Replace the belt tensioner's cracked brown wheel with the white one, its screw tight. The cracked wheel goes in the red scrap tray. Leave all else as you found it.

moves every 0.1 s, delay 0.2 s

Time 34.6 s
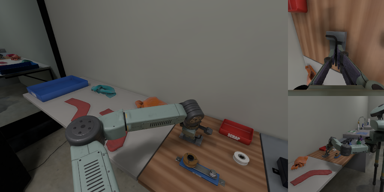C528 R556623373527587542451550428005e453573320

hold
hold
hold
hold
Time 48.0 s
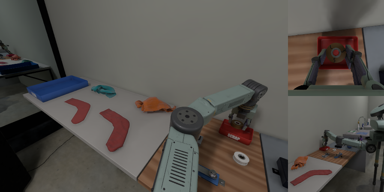C528 R622614386525593529575500433054e527569327

R502522500500501500500
R501517500
R501510500
R501505500
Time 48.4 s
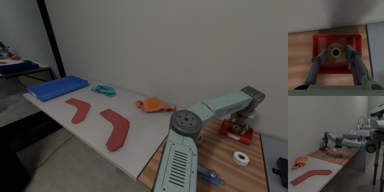C528 R623623385525593528574501433054e527574328

R501503500500500500516
hold
hold
hold
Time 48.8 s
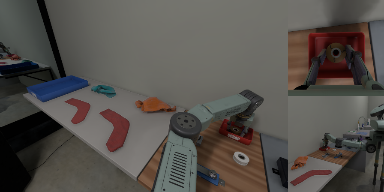C528 R623625385525593528574501433058e527575328

hold
hold
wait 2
R500490499
R499478499
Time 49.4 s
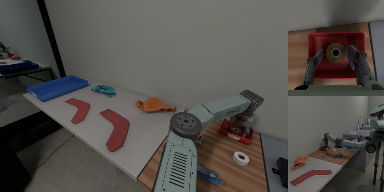C528 R623626385525593528574501433070e527575328

R497468495
R494467488500500500508
R487477474501501499500
R480491461501502498500
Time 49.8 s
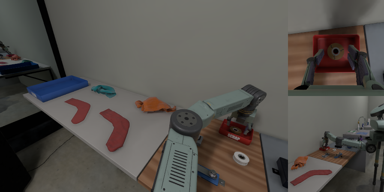C528 R622615384525593528574501433071e525568327

R475500454501502498500e453495508
R475502452501502499500
R476502452501503499500
R476502452501503498500
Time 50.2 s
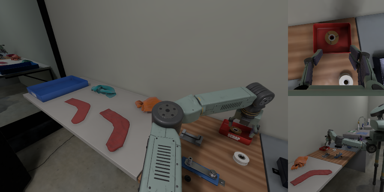C528 R613611367528591530572500431078e506564330

R476503452501502498500
R478504457501502499500
R484510468
R492514483
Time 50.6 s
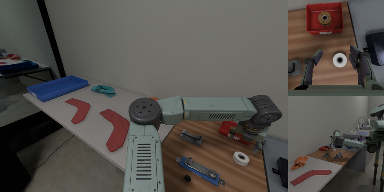C528 R603612346532589532570501428078e492561329

R497515493499501500500
R499510498
R499505500
R500502500
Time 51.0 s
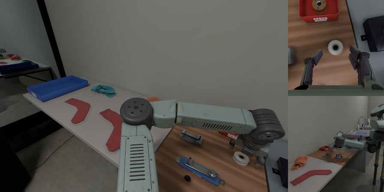C528 R600617339533589532569500427078e489563330

hold
hold
R502506503500500500494
R504512506
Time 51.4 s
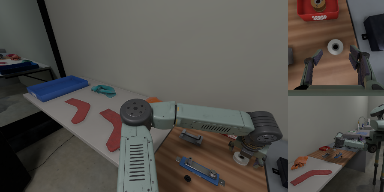C528 R600618339533589532569500427078e489563330

R506514507
R506514506
R504511504
R502507503
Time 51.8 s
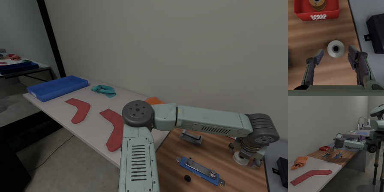C528 R601623342533589532569500427072e492566331

R501504502
R501502501
hold
hold
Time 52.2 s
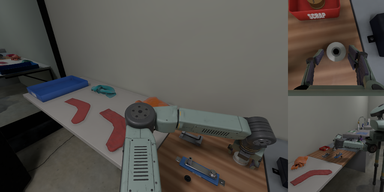C528 R602626343533589532569500427072e492567331

R500500500500500500460
R500500500500500500460
R500500500500500500460
R500500500500500500460
R500500500500500500460
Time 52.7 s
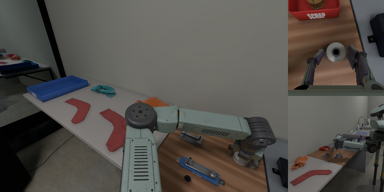C528 R602626343533589532569500427064e492567331

R500500500500500500490
R500500500500500500490
R500500500500500500490
hold
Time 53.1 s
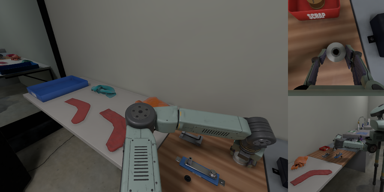C528 R602626343533589532569500427054e492567331

hold
hold
hold
R500491500
R499480500500499500500
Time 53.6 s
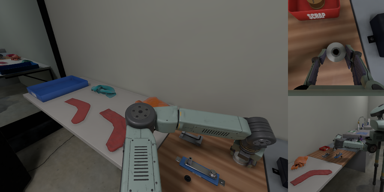C528 R602626343533589532569500427054e492567331

R495470500500498500500
R490466499500497500500
R475473497500493500500
R460485495500488500500
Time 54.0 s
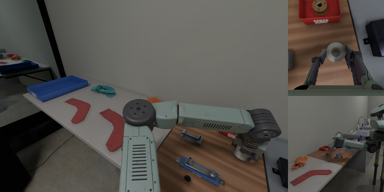C528 R600614343532589532571500429054e490562329

R451493494500486500500
R449497494500485500500
R448500494499485501500
R448500494499485501500
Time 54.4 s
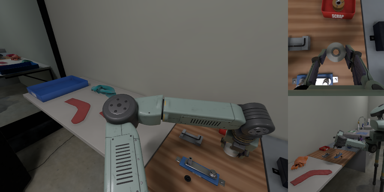C528 R581610340526588539583500444054e475556325

R448500494500485501500
R449500494500484501500e464508486
R451500494500485500500e465518488
R455501496499486500500e468514486
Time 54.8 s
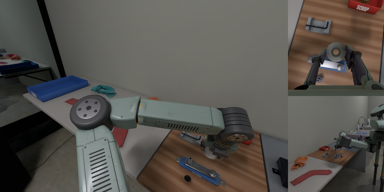C528 R558609338516589543593500464054e458556318

R469504497499491501500
R482508498500495501500
R493508499
R498506500500499500500
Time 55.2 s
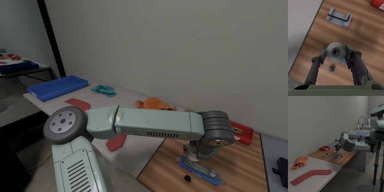C528 R544611336510589545598500478054e448560313

R499504500
hold
hold
hold
